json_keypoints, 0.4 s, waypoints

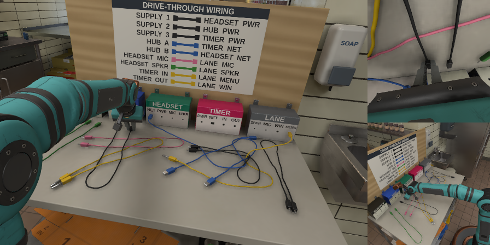R 840 -143 16, 50 -5 -87, 11 99 0, 12. Base. Camera -28 -227 490, 88 -14 -46, -12 -99 6
{"arm": {"points": [780.7, -136.8, 120.3, 838.6, -158.9, 16.3, 842.0, -127.3, 16.3]}, "base": [0.0, 0.0, 0.000]}

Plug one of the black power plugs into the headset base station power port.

{"arm": {"points": [780.0, -141.9, 148.3, 838.3, -158.4, 44.2, 840.5, -138.5, 44.3]}, "base": [0.1, 0.0, 0.000]}
